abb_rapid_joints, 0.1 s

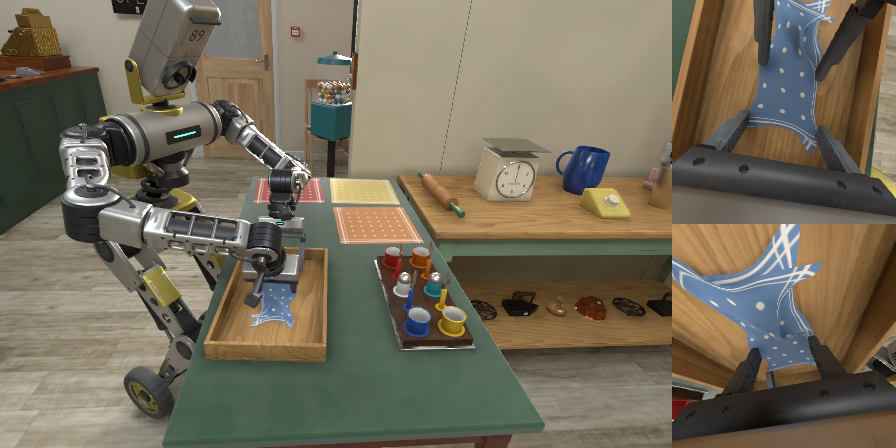R joints 83 36 -95 68 119 -78 -88, 501 -146 22, -22 45 -86, -90 -43 0, 66. L joints 56 9 -61 91 53 -85 4, 458 -71 22, 19 -37 -91, -89 -45 0, 92. Torso joints 288. Base. Camera 907 -696 543, -38 80 -46, 89 45 4
T_ROB_R: MoveAbsJ [83.4,35.5,-94.9,68.3,119.1,-77.6,-88.2], vmax, fine, tool0;
T_ROB_R: g_MoveTo 66.0;
T_ROB_L: MoveAbsJ [55.9,9.1,-61.1,91.4,53.2,-85.5,3.9], vmax, fine, tool0;
T_ROB_L: g_MoveTo 92.0;
Set_torso [288.1];
Set_base [0.0,0.0,0.0];

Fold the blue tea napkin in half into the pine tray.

T_ROB_R: MoveAbsJ [82.2,34.6,-96.3,66.0,117.4,-77.5,-88.8], vmax, fine, tool0;
T_ROB_R: g_MoveTo 66.6;
T_ROB_L: MoveAbsJ [55.4,8.7,-62.7,88.8,53.2,-86.1,2.6], vmax, fine, tool0;
T_ROB_L: g_MoveTo 93.8;
Set_torso [285.7];
Set_base [-0.2,0.0,0.0];
